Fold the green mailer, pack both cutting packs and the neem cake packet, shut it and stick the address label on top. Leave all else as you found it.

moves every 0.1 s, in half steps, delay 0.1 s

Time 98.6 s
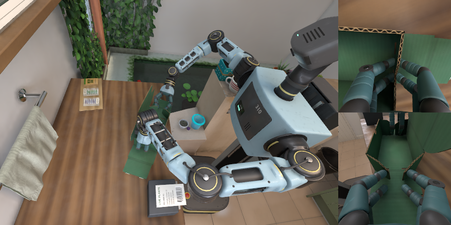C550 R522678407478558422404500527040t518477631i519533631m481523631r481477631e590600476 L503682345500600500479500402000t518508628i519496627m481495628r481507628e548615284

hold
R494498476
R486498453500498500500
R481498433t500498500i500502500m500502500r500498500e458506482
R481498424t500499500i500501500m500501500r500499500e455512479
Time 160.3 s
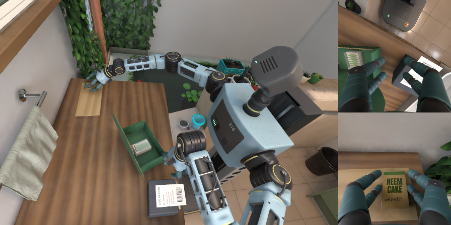C550 R413678437422562488484500599051t518466631i519534631m481535631r481465631e531629451 L533655311496600505557507418037t519527631i519473631m481473631r481526631e566614239

Rt500502499i500496499m500495499r500506499
Rt500504499i500491499m500490499r500510499
Rt500505499r500511498
Rt500505500i500492499m500488499r500512499
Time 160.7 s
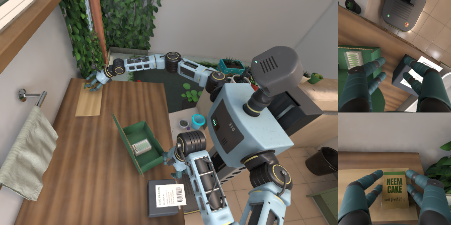C550 R413678437422562488484500599043t518470630i519530630m481534631r481466631e531629451 L533655311496600506557507418037t519527631i519473631m481473631r481526631e566614239

Rr500511498
Rt500497501i500506501m500496500r500504500
Rm500496500
Rm500495500r500505500
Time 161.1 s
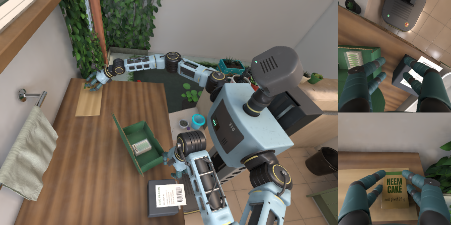C550 R413678437422562488484500599033t518474630i519523630m481533631r481467631e531629451 L533655311496600506557507418037t519527631i519473631m481473631r481526631e566614239

Rm500494499r500506500
Rm500493499r500507500
Rm500492499r500508499
R504494499m500492499
R518478502m500491499r500509499
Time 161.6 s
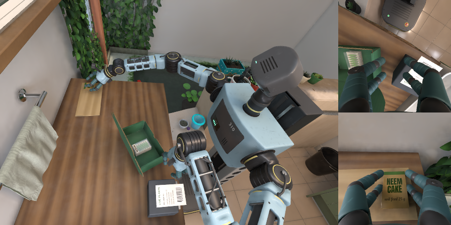C550 R413678437422562488484500599043t518470631i519530631m481533631r481467632e531629451 L533655311496600506557507418037t519527631i519473631m481473631r481526631e566614239

R534460501500498500500r500509499
R550450492502494496500m500490499r500510499
R562450472505490490500m500489498r500511498
R575452440508484485500
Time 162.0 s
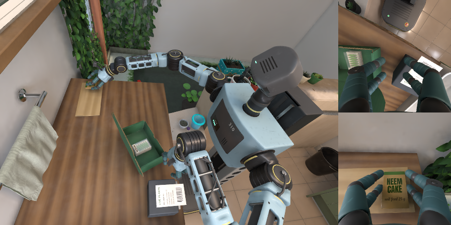C550 R417674437422562487483500599043t518470631i519530631m481533631r481467632e535626455 L533655311496600506557507418037t519527631i519473631m481473631r481526631e566614239

R587454412509480480500m500488498r500512498
R602450393509478478500
R614444387509476478500m500487498r500513498e525470521 Le500498500
R619438388508478479500
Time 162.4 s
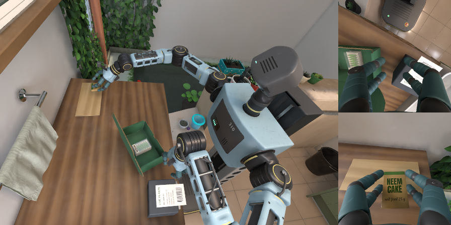C550 R429667425430569483475498597043t518470631i519530631m481533631r481467632e540623461 L533655311496600506557507418037t519527631i519473631m481473631r481526631e566614239

R624436389506478480500m500486497r500514497
R626436389506480483500
R628436391505482485500m500485497r500515497
R628438391503482486500m500485497
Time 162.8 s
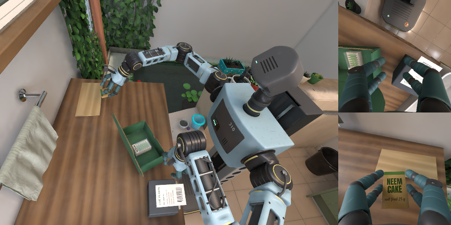C550 R448657408439576479464497593043t518470631i519530631m481533631r481467631e544619464 L533655311496600506557507418037t519527631i519473631m481473631r481526631e566614239

R628442388503484486500m500484497r500516497
R627450383503484489500e482472484
R625460379502484490500m500483496r500517496
R620476373500486494500
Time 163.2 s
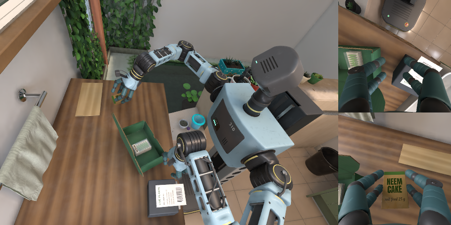C550 R467648390446580475456498590043t518470631i519530631m481532631r481468631e544616463 L533655311496600505557507418037t519527631i519473631m481473631r481526631e566614239

R614494368499488496500m500482496
R600522361499490499500r500518496
R585546357496490501500m500482496
R569564361m500481496r500519496e425502409
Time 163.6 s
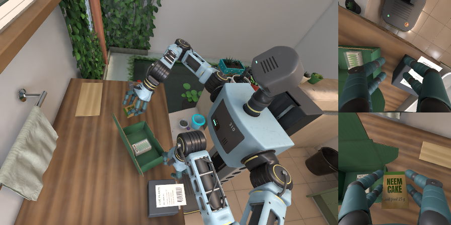C550 R484647370449582472450499587043t518470631i519530631m481532631r481468631e537612457 L533655311496600505557507418037t519527631i519473631m481473631r481526631e566614239

R558570369496494504500e429508402
R550558384m500480496r500520495e439504403
R547542404497496503500
R536522436
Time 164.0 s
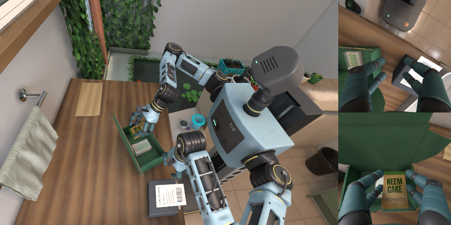C550 R493657349449580470448499585043t518470631i519530631m481532631r481468631e525613442 L533655311496600505557507418037t519527631i519473631m481473631r481526631e566614239

R522510465m500479495r500521495
hold
Rm500478495
Rr500522495
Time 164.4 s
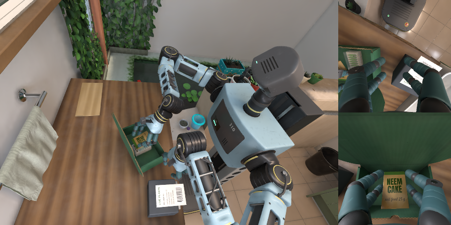C550 R497660341449580469447499585043t518470631i519530631m481532631r481468631e521613434 L533655311496600506557507418037t519527631i519473631m481473631r481526631e566614239

Rm500477495r500522494
Rr500523494
Rm500477494
Rm500476494
R501500504r500524494
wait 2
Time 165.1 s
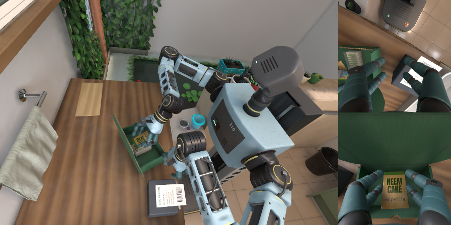C550 R497660341449580468447499585043t518470631i519530631m481532631r481468631e521613434 L533655311496600506557507418037t519527631i519473631m481473631r481526631e566614239

Rm500475493r500525493
hold
Rr500526493
Rm500474493
R503510500
R503530500r500527492
R503550500m500473492
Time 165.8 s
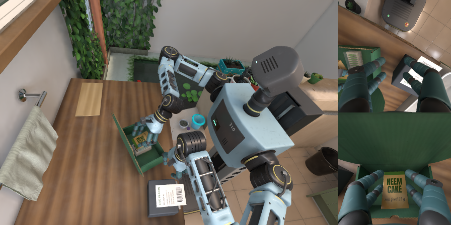C550 R497660341449580468447499585043t518470631i519530631m481532631r481468631e521613435 L533655311496600506557507418037t519527631i519473631m481473631r481526631e566614239

R503562500
R501558501r500528492
R503548503m500472492
R501532501e499510499
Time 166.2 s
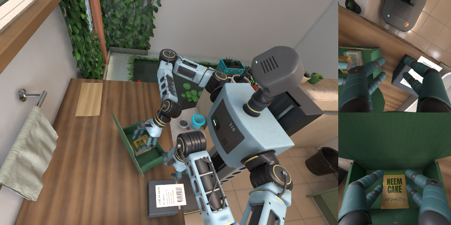C550 R497668341449580468447499585043t518470631i519530631m481532631r481468631e521618434 L533655311496600506557507418037t519527631i519473631m481473631r481526631e566614239

Rm500472491 Le497504503
R503508500m500471491r500529491
hold
hold
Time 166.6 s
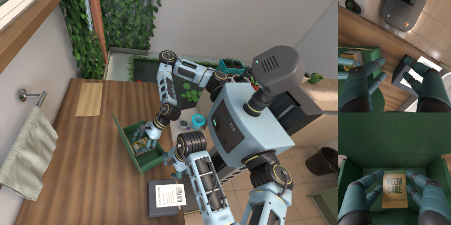C550 R498672341449580468447500585043t518470631i519530631m481532631r481468631e521619434 L533655311496600506557507418037t519527631i519473631m481473631r481526631e566614239

Rr500530491
Rm500470491
Rt500487500i500513500m500482495r500518495
Rm500485496r500515496
Rm500487497r500513497
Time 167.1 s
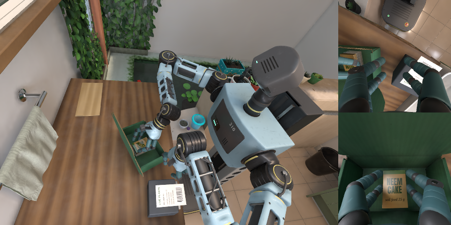C550 R498672341449580468447500585053t518465631i519534631m481532631r481468631e521619434 L533655311496600506557507418037t519527631i519473631m481473631r481526631e566614239

Rm500488497r500511498
Rm500490498r500510498
Rm500492498r500508499
Rm500493499r500506499
Rm500495499r500504499
Rm500497500r500502500
Rm500499500r500501500
Rm500500501r500499500
Rm500502500r500497500
Rm500503500r500496500
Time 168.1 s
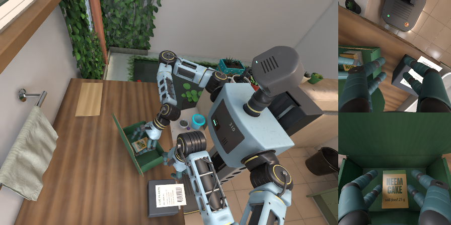C550 R498673341449580468447499585068t518458631i519542631m481535631r481465631e521619434 L533655311496600506557507418037t519527631i519473631m481473631r481526631e566614239

Rm500504500r500495500
Rm500506500r500494500
Rm500506500r500494500
hold
hold
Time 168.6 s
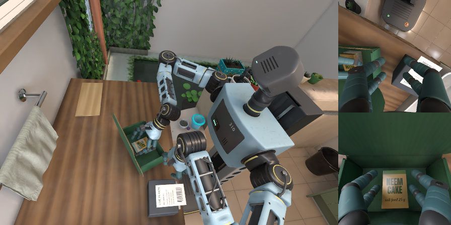C550 R498673341449580468447499585068t518458631i519542631m481541631r481459631e521619434 L533655311496600506557507418037t519527631i519473631m481473631r481526631e566614239

R501486501 L500494497506494495500
R504464502 L497484491516484485500
R508442506 L496476487528472474500t500501500i500499500m500499500r500501500
R517432509e507466513 L495470483538460464500
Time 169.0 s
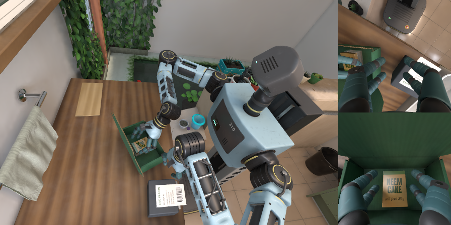C550 R498670341449580468447499585068t518458631i519542631m481542631r481457631e521619434 L533654310500600510560508421037t519527631i519473631m481473631r481526631e566615239

R519432520501494499500t500504500i500494500m500494500r500507500 L493470481546452459500
R519436535507484499500t500516498i500476497m500476497r500525497 L493470481551448455500
R504446560514468495500t500505500i500495500m500495500r500505500 L493470481551448455500
R482462589521452494500t500504500i500497500m500497500r500503500 L495470483548450455500
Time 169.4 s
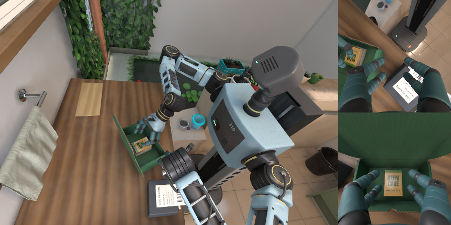C550 R500659345451581467443498582049t518466630i519532631m481531630r481469630e523614438 L532649308516592536580509441039t519527631i519473631m481473631r481527631e572618234

R464478608526442492500t500509499i500489498m500489498r500511498 L495472483544456459500
R453490616529438492500t500504500i500498500m500498500r500502500 L496472484538462464500
R451496612526442492500t500505500i500495500m500496500r500504500 L496478487528472474500
R453500602524446494500t500503500i500495500m500495500r500505500
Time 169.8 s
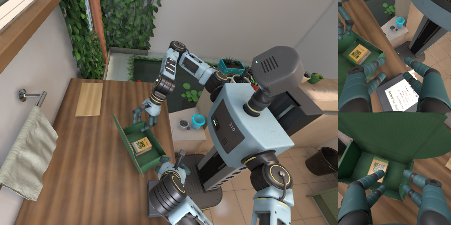C550 R495656361464587466421491561038t518472630i519526630m481526630r481474630e532613452 L532645306523576560593501463039t519527631i519473631m481473631r481527631e579622231

R458500595521450494500t500513497i500481495m500481495r500519495
R461498589521454494500t500504501i500497501m500497501r500503501e525498523
R463496587520460495500t500502500i500496500m500496500r500503500
R466494584519464496500t500497502i500507503m500507503r500493503 L503498500
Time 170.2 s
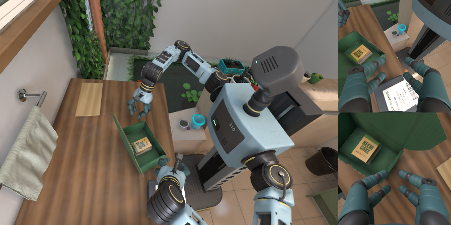C550 R489656376477592469407489536022t518479630i519517629m481517629r481483629e539615459 L531644305524572565595498468039t519527631i519473631m481473631r481527631e581623230

R474494569514474498500i500505501
R485494545507484499500m500504501
hold
hold
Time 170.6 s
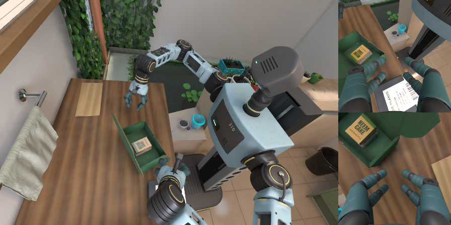C550 R485655386482594472403489522029t518477631i519523631m481522631r481478631e541615461 L531643305524572565595498468039t519527631i519473631m481473631r481527631e581623230

hold
R501500499
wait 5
R501500499 L503500500
Re497494497 Le501492499
Re499490499 Le503488500
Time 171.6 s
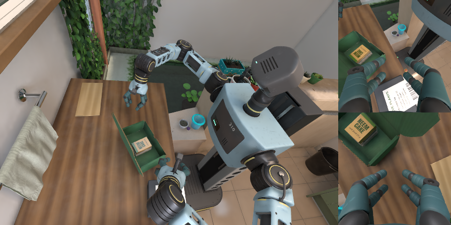C550 R484656386483594472403488522030t518477631i519523631m481523631r481477631e541615461 L531643305524572565595498468039t519527631i519473631m481473631r481527631e581623230

R503500500e499484499 L501500501e503482500
Re500480500 Le504480499
Re499476501 L503502500e504476499
Re499470501 Le506474497
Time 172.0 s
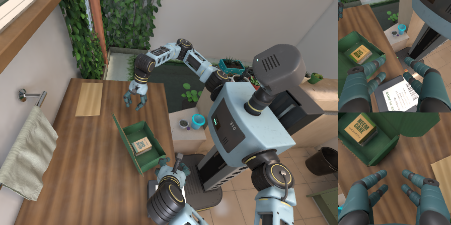C550 R484656386483594472403488522030t518477631i519523631m481523631r481477631e541613461 L531643305524572565595498468039t519527631i519473631m481473631r481527631e581620229

Re499464501 Le504468499
Re500460500 Le507466499
Re499460499 Le504460499
Re499462499 Le503462500
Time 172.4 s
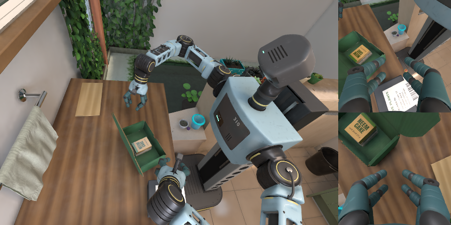C550 R484656386483594472403489521030t518477631i519523631m481523631r481477631e541607462 L531644305524572565595498468039t519527631i519473631m481473631r481527631e582616229

Re497462497 Le503462500
Re497460497 Le503462500
Re497460497 Le501464501
Re496460496 Le501464501
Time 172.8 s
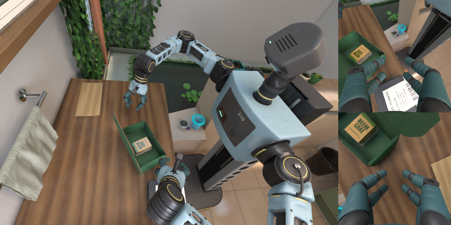C550 R484656386483594472403489522030t518477631i519523631m481523631r481477631e541601462 L531644305524572565595498467039t519527631i519473631m481473631r481527631e583609229

Re496460496 Le501462501
Re495458494 L503498500e500460503
Re495462494 Le500464503
R503498500
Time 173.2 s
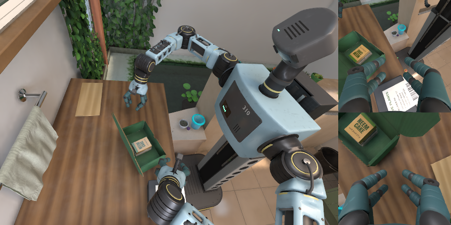C550 R484656386483594472403489522030t518477631i519523631m481523631r481477631e541595462 L531644305524572565595498468039t519527631i519473631m481473631r481527631e583604229

Re496476496 Le499478501
Re496482496 Le499482501
hold
hold
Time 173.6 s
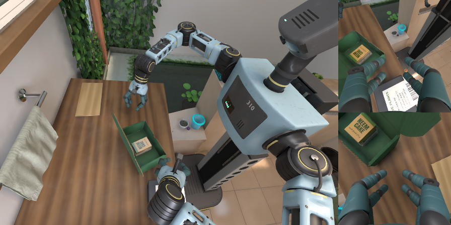C550 R485656386483594472403489522030t518477631i519523631m481523631r481477631e541591461 L531644305524572565595498468039t519527631i519473631m481473631r481527631e583600229

hold
hold
R501472477506490500500 L482506478510488490500
R500444453510480502500 L460516455519478482500
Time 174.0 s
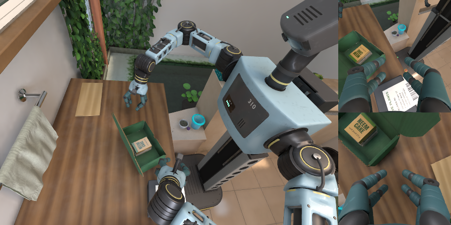C550 R485656386483594472403488521030t518477631i519523631m481523631r481477631e541590461 L531644305524572565595498468039t519527631i519473631m481473631r481527631e583599229

R494410429516468502500 L433524423526468472500
R490386413520460503500 L415528401531462468500
R486374406523456503500e426446404 L397528394533460468500
R483370400524454502500e428436389 L384530400535460467500
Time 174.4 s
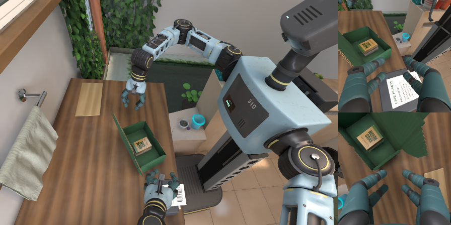C550 R483642376486596477401486504030t518477631i519523631m481523631r481477631e534587454 L520647294522559578598487483039t519527631i519473631m481473631r481527631e582602231

R479372396523456501500 L373532430538458467500
R478380392521458499500 L368534462539456466500
R477392382521458496500 L388536515542458466500
R481408372523456495500 L413536563542460466500e433570601
